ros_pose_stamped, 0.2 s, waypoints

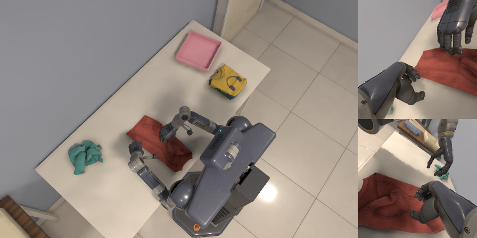R 395 -42 101, -1 3 -100, 29 96 2, 35, tips 15 22 124, 21 72 125, 4 73 125, -12 73 122, -28 76 109. L 468 132 125, 6 -8 -99, -79 60 -10, 36, tips 15 -21 124, 21 -72 126, 4 -73 126, -13 -73 122, -27 -75 109. Base. Camera -15 397 1747, 25 -32 -91, -76 -65 2
right_pose: {position: {x: 0.3955, y: -0.0422, z: 0.1006}, orientation: {x: -0.149, y: -0.989, z: -0.013, w: 0.008}}
right_gripper: {position: 0.0351}
right_thumb: {thumb_x: 0.0150, thumb_y: 0.0224, thumb_z: 0.1243}
right_index: {index_x: 0.0210, index_y: 0.0722, index_z: 0.1252}
right_middle: {middle_x: 0.0038, middle_y: 0.0729, middle_z: 0.1254}
right_ring: {ring_x: -0.0122, ring_y: 0.0731, ring_z: 0.1219}
right_little: {little_x: -0.0280, little_y: 0.0756, little_z: 0.1093}
left_pose: {position: {x: 0.4679, y: 0.1323, z: 0.1250}, orientation: {x: -0.443, y: 0.895, z: -0.049, w: 0.010}}
left_gripper: {position: 0.0363}
left_thumb: {thumb_x: 0.0147, thumb_y: -0.0213, thumb_z: 0.1244}
left_index: {index_x: 0.0210, index_y: -0.0725, index_z: 0.1256}
left_middle: {middle_x: 0.0038, middle_y: -0.0726, middle_z: 0.1256}
left_ring: {ring_x: -0.0129, ring_y: -0.0734, ring_z: 0.1219}
left_little: {little_x: -0.0274, little_y: -0.0746, little_z: 0.1089}
base: {forward: 0.0000, left: 0.0000, turn_left: 0.000}

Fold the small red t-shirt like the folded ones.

right_pose: {position: {x: 0.4182, y: -0.0610, z: 0.1050}, orientation: {x: -0.222, y: -0.975, z: -0.021, w: 0.012}}
right_gripper: {position: 0.0363}
right_thumb: {thumb_x: 0.0150, thumb_y: 0.0211, thumb_z: 0.1243}
right_index: {index_x: 0.0210, index_y: 0.0720, index_z: 0.1252}
right_middle: {middle_x: 0.0038, middle_y: 0.0728, middle_z: 0.1254}
right_ring: {ring_x: -0.0122, ring_y: 0.0730, ring_z: 0.1219}
right_little: {little_x: -0.0279, little_y: 0.0754, little_z: 0.1093}
left_pose: {position: {x: 0.4897, y: 0.1274, z: 0.1203}, orientation: {x: -0.462, y: 0.885, z: -0.051, w: 0.001}}
left_gripper: {position: 0.0362}
left_thumb: {thumb_x: 0.0149, thumb_y: -0.0215, thumb_z: 0.1244}
left_index: {index_x: 0.0210, index_y: -0.0725, index_z: 0.1255}
left_middle: {middle_x: 0.0038, middle_y: -0.0727, middle_z: 0.1256}
left_ring: {ring_x: -0.0129, ring_y: -0.0734, ring_z: 0.1218}
left_little: {little_x: -0.0274, little_y: -0.0748, little_z: 0.1089}
base: {forward: -0.0001, left: 0.0001, turn_left: 0.000}
